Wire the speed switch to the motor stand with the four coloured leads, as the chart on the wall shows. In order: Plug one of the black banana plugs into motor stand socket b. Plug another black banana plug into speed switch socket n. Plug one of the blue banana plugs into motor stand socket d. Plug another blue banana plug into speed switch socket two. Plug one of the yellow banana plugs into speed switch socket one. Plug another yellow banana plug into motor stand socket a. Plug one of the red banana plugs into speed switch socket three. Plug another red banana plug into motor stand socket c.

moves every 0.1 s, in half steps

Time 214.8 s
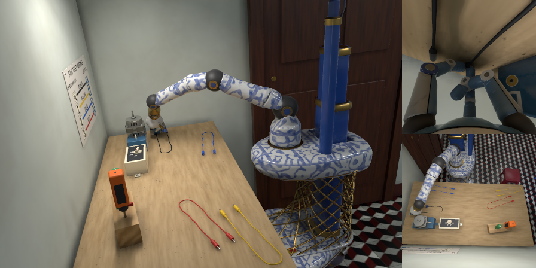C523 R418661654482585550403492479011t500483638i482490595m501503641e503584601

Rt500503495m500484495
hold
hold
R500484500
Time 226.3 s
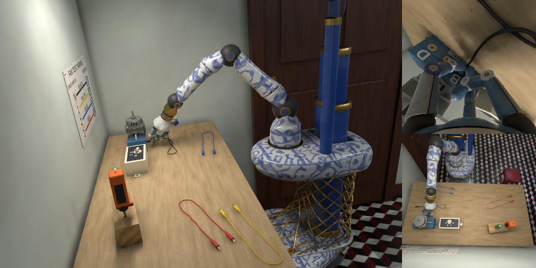C523 R421657618444582515515528405010t500484641i482490595m502501638e523559605

hold
R494498498
R497498498t500513496m497496501
R501500498t500519491m495494502
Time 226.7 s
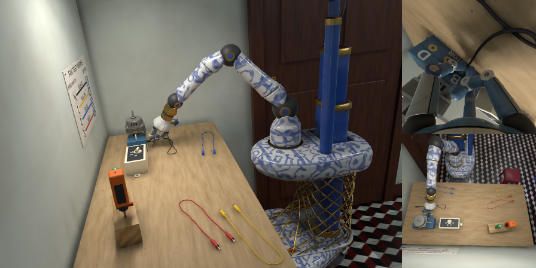C523 R421657618444582516514528405009t500486642i482490595m502503640e523559605

R505500496t500524486m494491501
R506502495t500523486m493486500
Rt500522487m495485498
R502502494t500520488m498483495
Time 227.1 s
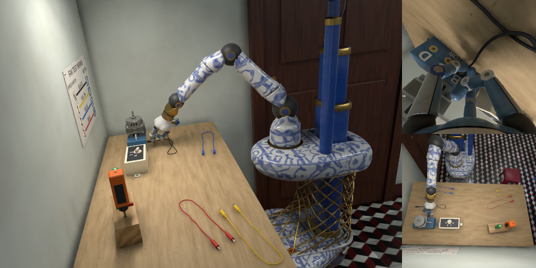C523 R422657619444581516514528405008t500490643i482490595m500506643e523558604

hold
hold
Rt500485499m502489495
Rt500485500m503484491
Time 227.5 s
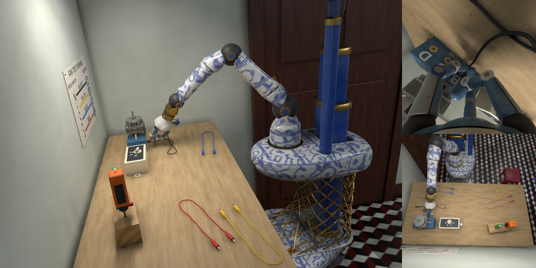C523 R422657618444581516514528405009t500488643i482490595m500504642e523558604

Rt500486500m504481489
Rt500486498m504486490
Rt500486498m503491495
Rt500487497m502496499
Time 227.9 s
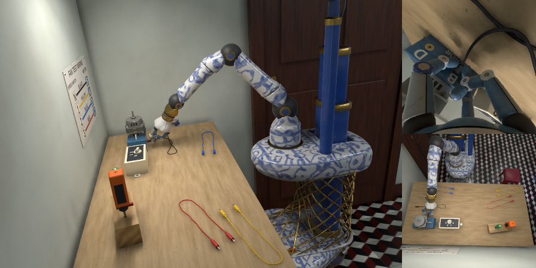C523 R422657617444581515515528405024t500467642i482490595m502494636e523558604

Rt500496500m500502503
Rt500501501m498507506
Rt500503502m496511507
Rm493512507
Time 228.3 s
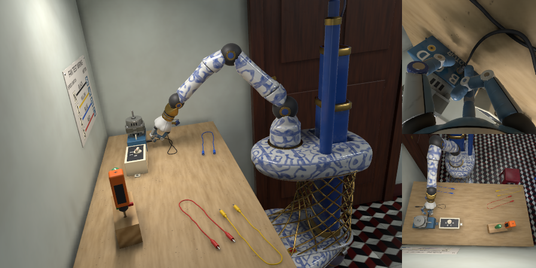C523 R423657618444581515515528405023t500463642i482490595m502501641e523558604

Rm495508503
Rt500501500m500498498
R504494501500502500500t500502500m502493496
R525468504496506499500m503493496
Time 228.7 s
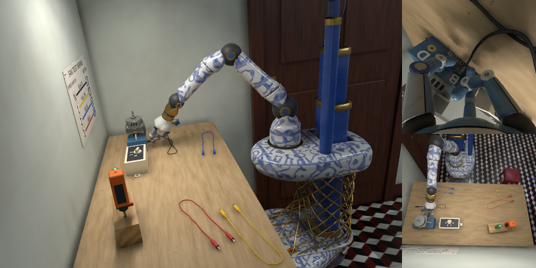C523 R423657618444581516514528405024t500465642i482490595m499504642e524558604

R544440508491514498500t500502499
R541434526482532497500
R524442538474550498500
R507462546468558498500
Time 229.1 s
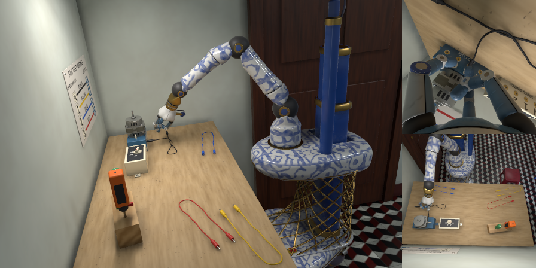C523 R430645623448584518493516402020t500467641i482490595m500500640e533551606

R502476547469558501500
R501488548472560501500
R501494548476562502500
R499498547480562503500
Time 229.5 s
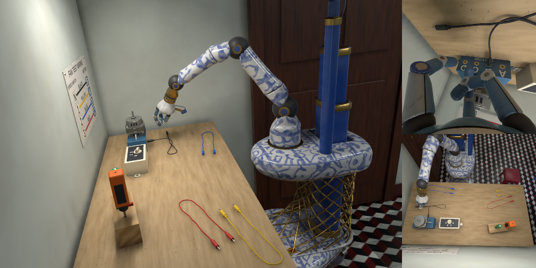C523 R431641633456587521452496413020t500467641i482490595m501500640e531552607

R499500544485560503500
R500502543490562503500
R500506543496562502500
R497510540503562500500
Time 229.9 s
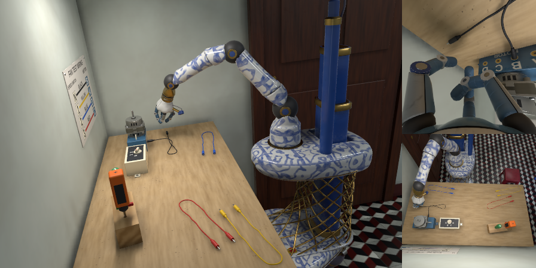C523 R431642642466588531419489443020t500467641i482490595m500500640e525556603

R498516539506560499500
R499526534510554500500
R500536530513544500500
R497544520511532499500
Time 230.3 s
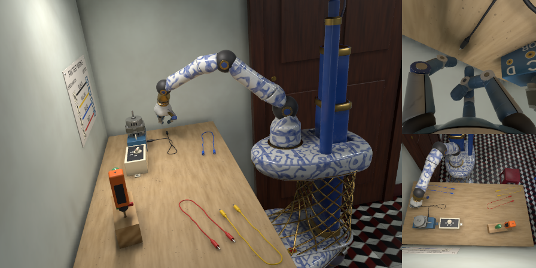C523 R431647650481586547403491477020t500467641i482490595m500500640e516565598

R499546512507518500500
R501532506504508501500
R502512501
R498500499500500500500
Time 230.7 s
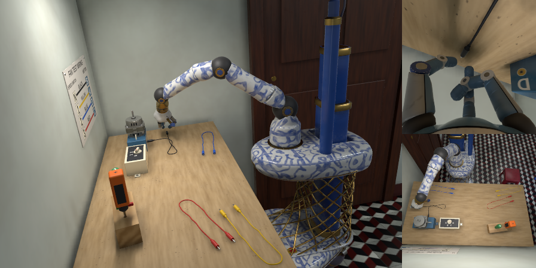C523 R431653652486585551401492486020t500467641i482490595m500500640e512570596

hold
hold
R502518497
R504534495498498499500
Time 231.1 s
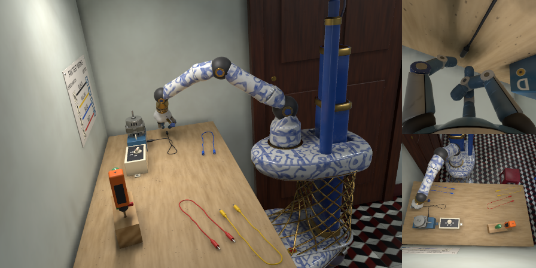C523 R431654652486585551401492486020t500467641i482490595m500500640e511570596

R502538497
R503532500
R500524500
R500516500
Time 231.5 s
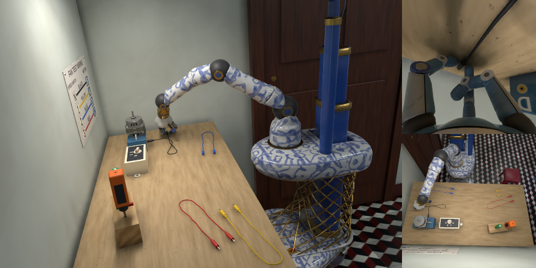C523 R431661652486585551401493485020t500467641i482490595m500500640e510572596

Rt500502498
R498510499t500503498
hold
Rt500501500
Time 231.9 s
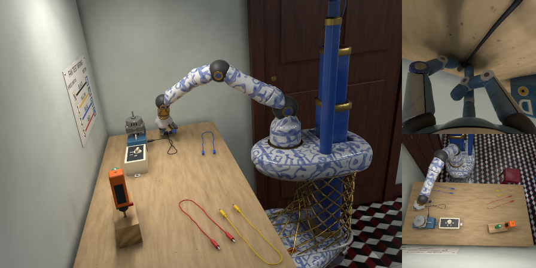C523 R431662652486585551401493485018t500470638i482490595m500500640e509573596

hold
R498502499
R498498499m501499499
R498496499
hold
Rm500500501
Rm500500501
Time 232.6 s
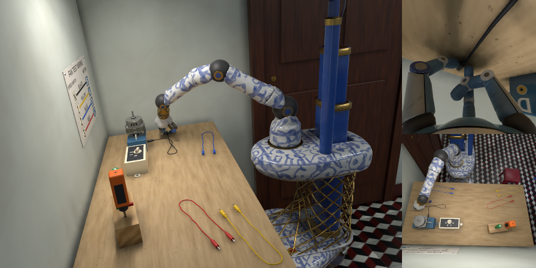C523 R431661651486585550401493485018t500470639i482490595m501499640e509573596

Rt500511499
Rt500512500
Rt500509501
Rt500509499m500500499
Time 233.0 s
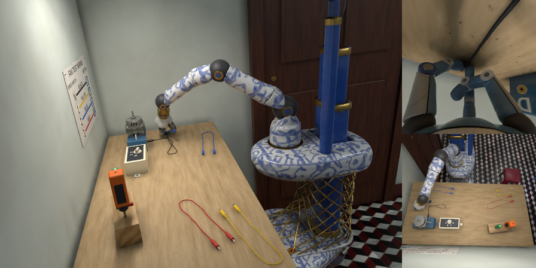C523 R431661651486585550401493485012t500479640i482490595m501501641e510572596

Rt500512495m499498498
Rt500513493m499496497
Rt500509494m499492496
Rt500505495m500486495
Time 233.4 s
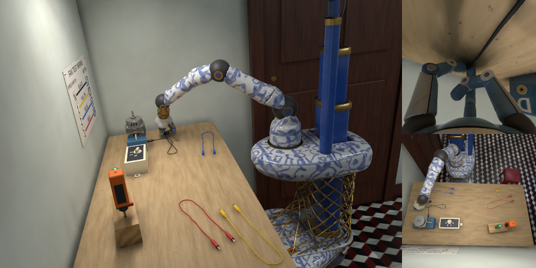C523 R431661651486585550401493485011t500485638i482490595m500505640e509573596

Rt500501496m501482494
hold
hold
hold
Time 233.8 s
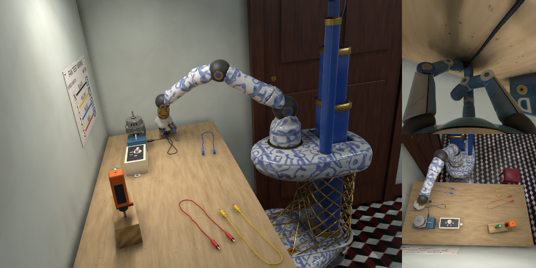C523 R431661651486585550401493485012t500479637i482490595m499500640e509573596

R500484500
R501466498
R501450496
R502448494
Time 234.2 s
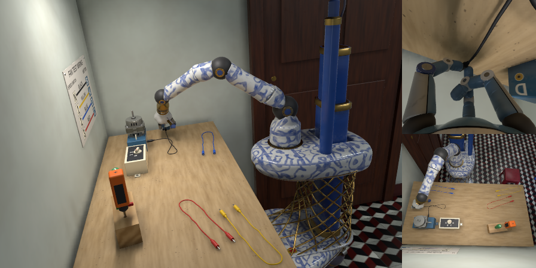C523 R431654651486585550401492485012t500479637i482490595m499499640e511570596

R501464496
hold
hold
hold
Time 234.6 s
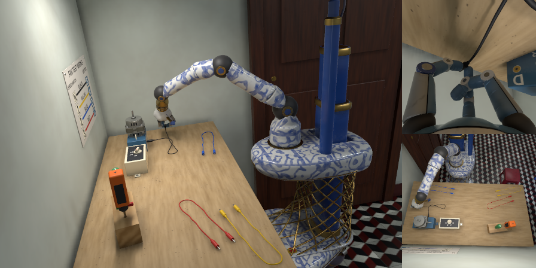C523 R431651650486585550401492485012t500479637i482490595m499499640e513568596

R505466486497492500500
R509432469494482501500
R516422439489468501500
R519436416483456502500
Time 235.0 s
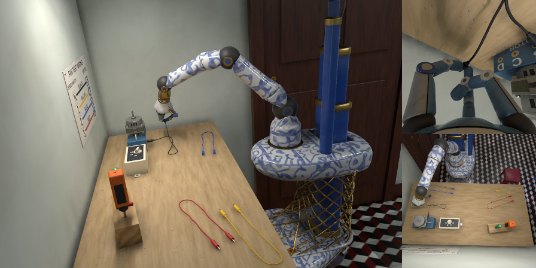C523 R433639641477588542406490469012t500479637i482490595m499499640e520560596

R526452401483448502500
R528466395487444500500
R527480389492442501500
R525488385496440502500
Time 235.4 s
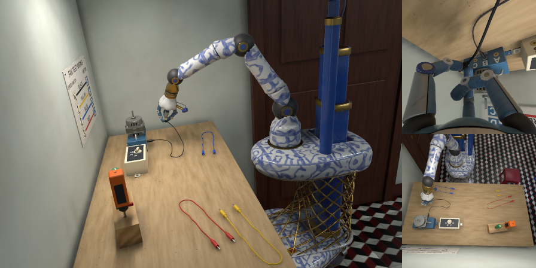C523 R438633618462590523425485435012t500479637i482490595m499499640e536548596

R526494384502440501500
R527500382506442499500
R526502384510444500500
R525502385516446499500
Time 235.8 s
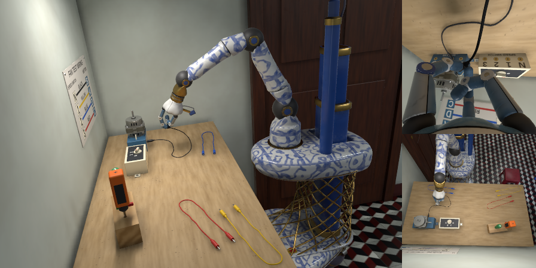C523 R443632594454588511459490409012t500479637i482490595m499499640e545543593

R525506383521446499500
R525510383524448498500
R526518384527450498500
R525528385530452500500
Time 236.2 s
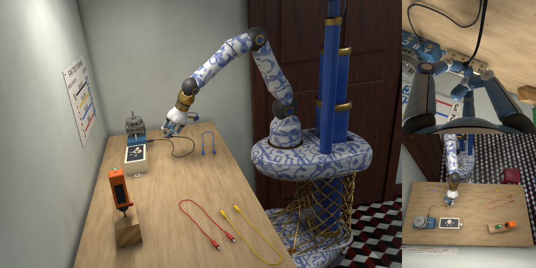C523 R449635569452587510495509401012t500479637i482490595m499499640e547543587

R515538395529458502500
R505542405528462504500
R484536429520474503500
R468524453512484501500
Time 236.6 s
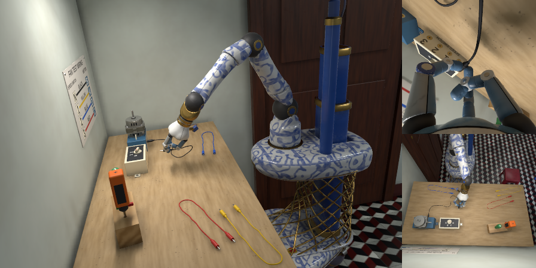C523 R447643552447584513517526405012t500479637i482490595m499499640e542546578

R473512479504492501500
R489504494
R500498500
hold
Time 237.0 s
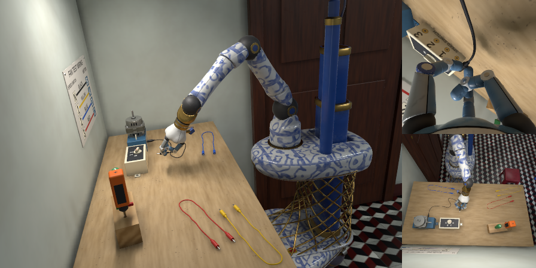C523 R445644550447584513520527406012t500479637i482490595m499499640e538548576

hold
hold
R499504502
R493524510502500501500
R485546516
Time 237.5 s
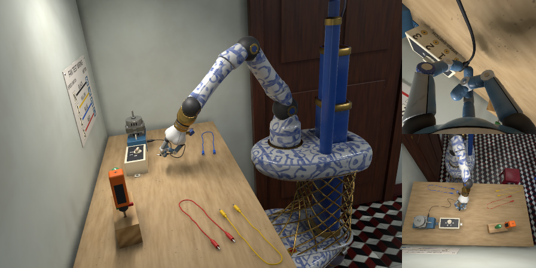C523 R444647552446583514519528406012t500479637i482490595m499499640e538549575

R478558519
R474556518
R470546512500502500500
R472532506
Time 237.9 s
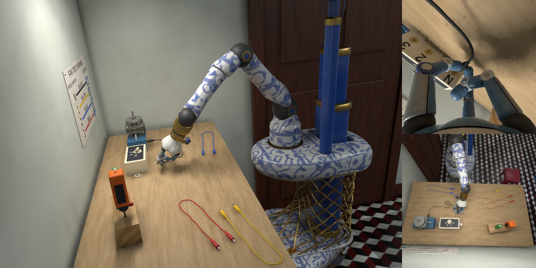C523 R438658555447584514519528406012t500479637i482490595m499499640e530554573

R482516504
hold
R500498500
hold
R498498499
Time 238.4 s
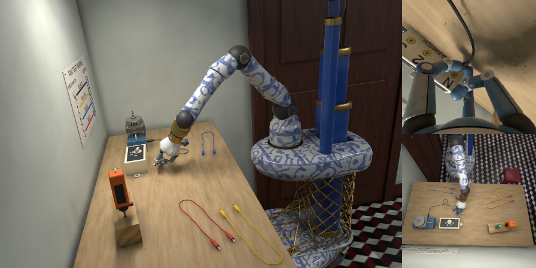C523 R437659555447583514519528406012t500479637i482490595m499499640e528556572

R494492498500500497500
R488488496500498493500
R482490497500498493500
R480494497
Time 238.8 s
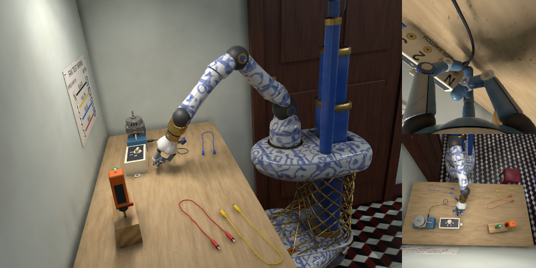C523 R435657554450585514521528406012t500479637i482490595m499499640e526557574

R482498497
R485498496
R487498497
R484500498499498504500
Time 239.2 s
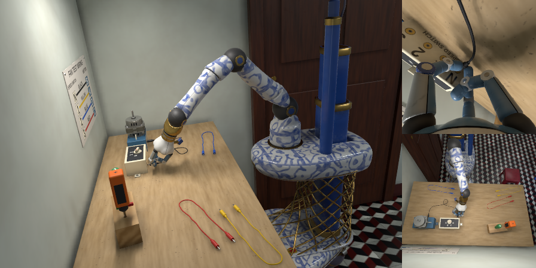C523 R431657554450586514521527406012t500478637i482490595m500499640e524559575

R482500497
R482500497
R487500497
Rt500509500m497501503
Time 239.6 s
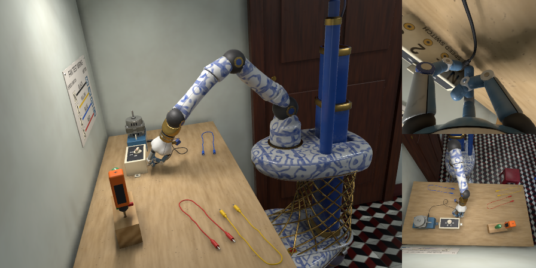C523 R429657553449585514521528406014t500478637i482490595m503499638e523560574

Rt500514497m495502504
Rt500518494m493502505
Rt500518490m493498503
Rt500515491m495494500
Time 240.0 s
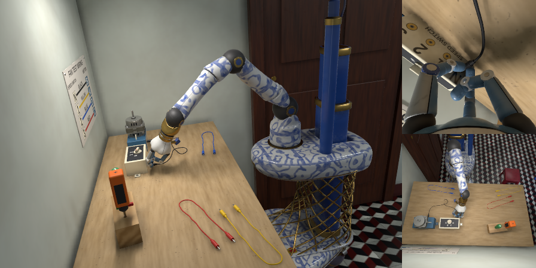C523 R428657554448585514520528406011t500485638i482490595m498504643e523560575

Rt500510493m499489497
hold
Rt500490501m505494496
Rt500481503m508491493
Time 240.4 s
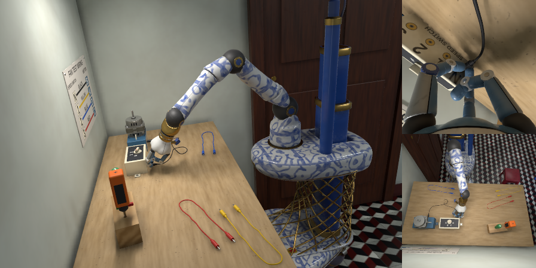C523 R428657554448585514521528406012t500482638i482490595m497502643e523560574

Rt500485500m511490490
Rt500485499m505496496
Rt500498500m500502500
Rt500503502m495505504
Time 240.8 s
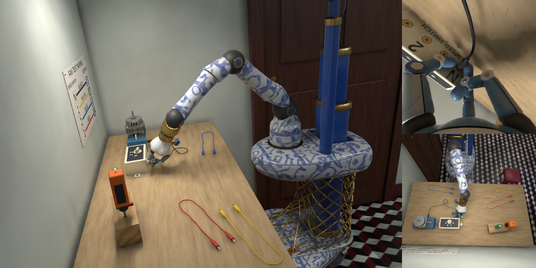C523 R428657553448585513521528406025t500464639i482490595m505497637e522560574

Rt500506502m491508507
Rm494505504
Rt500502501m499500501
Rm502497498
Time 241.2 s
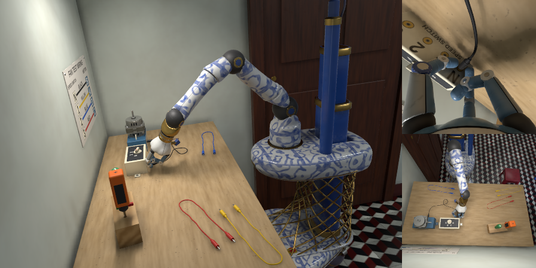C523 R428657553448585513521527406020t500470641i482490595m498503642e522560574

Rt500501500m503497498
hold
hold
R512500501499504504500
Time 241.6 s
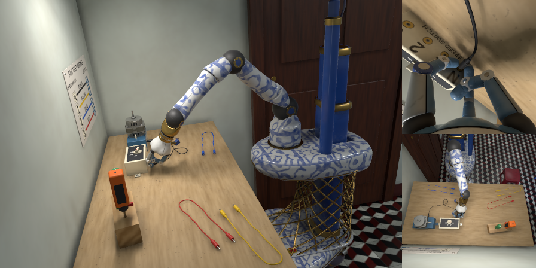C523 R428657553448584513521527406017t500471641i482490595m500500640e522560574

R522500504498506509500
R526500505500506510500
R523504510500506507500
R512504507
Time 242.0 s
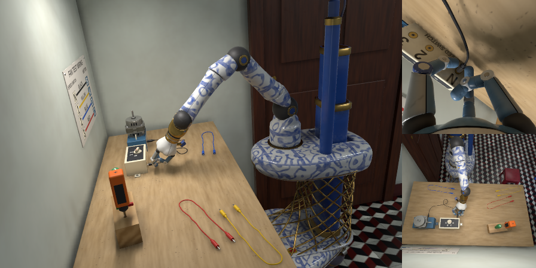C523 R433658555444581515515528405017t500471641i482490595m501500640e527557571

hold
R501500498
hold
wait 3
R497500500
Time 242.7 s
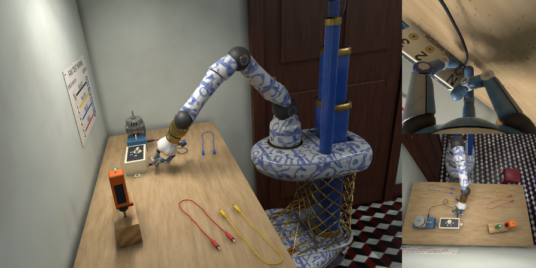C523 R433658554444581515515528405017t500471641i482490595m501500640e528557571

hold
hold
hold
hold
Rt500519499
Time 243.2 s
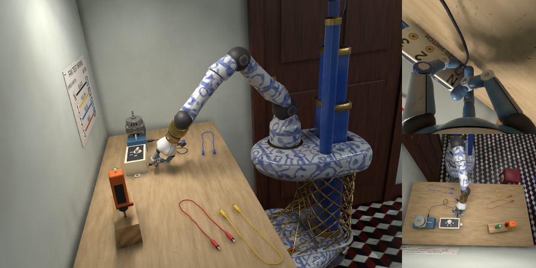C523 R433658554444581515515528405017t500471641i482490595m501500640e527557571

hold
Rt500517499
Rt500518494
Rt500524487m500494498
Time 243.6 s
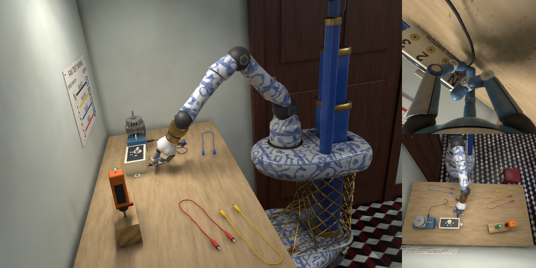C523 R433658555444581515514528405009t500487642i482490595m500505641e528557571

Rt500525486m500489496
Rm501483494
Rt500520487m503481492
Rt500517489m506479490
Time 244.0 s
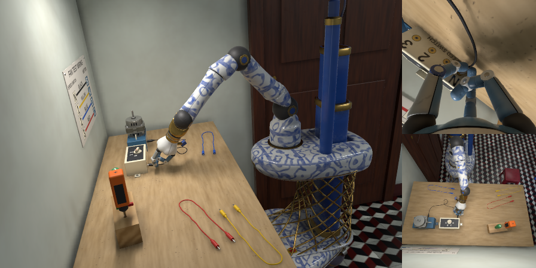C523 R433657556444581516514528405008t500490643i482490595m500506641e528557571

hold
hold
R498498499
R497494500
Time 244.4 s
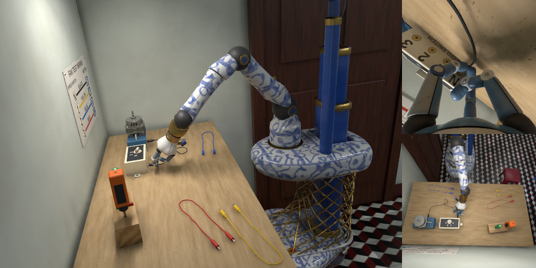C523 R433657556444581516514528405008t500489643i482490595m501505641e528557571

R497494500
R496496499
R491498498
R490498497
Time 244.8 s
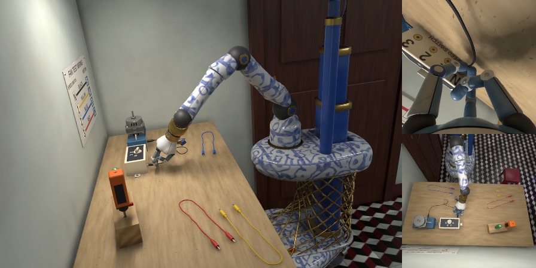C523 R433657556444581516514528405008t500489643i482490595m502505641e528557572

R490498497
R488500496
hold
hold
hold
